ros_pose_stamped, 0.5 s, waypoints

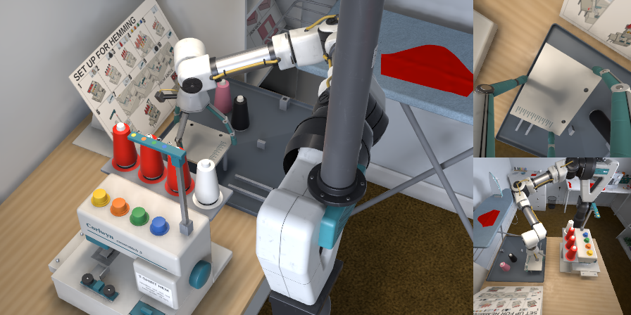R 499 -453 859, 0 0 -100, -1 -100 0, 165, tips 0 -64 200, 88 49 197, -90 50 195. Base. Camera -228 715 2243, 32 -61 -72, -89 -46 0
pose: {position: {x: 0.4987, y: -0.4528, z: 0.8587}, orientation: {x: 1.000, y: -0.006, z: 0.001, w: 0.001}}
gripper: {position: 0.1655}
thumb: {thumb_x: 0.0000, thumb_y: -0.0639, thumb_z: 0.1998}
index: {index_x: 0.0878, index_y: 0.0488, index_z: 0.1970}
middle: {middle_x: -0.0902, middle_y: 0.0500, middle_z: 0.1954}
base: {forward: 0.0000, left: 0.0000, turn_left: 0.000}

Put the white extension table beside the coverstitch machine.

pose: {position: {x: 0.5390, y: -0.4084, z: 0.9214}, orientation: {x: 0.964, y: 0.266, z: 0.002, w: -0.001}}
gripper: {position: 0.1507}
thumb: {thumb_x: 0.0000, thumb_y: -0.0507, thumb_z: 0.1999}
index: {index_x: 0.0631, index_y: 0.0377, index_z: 0.2040}
middle: {middle_x: -0.0662, middle_y: 0.0390, middle_z: 0.2028}
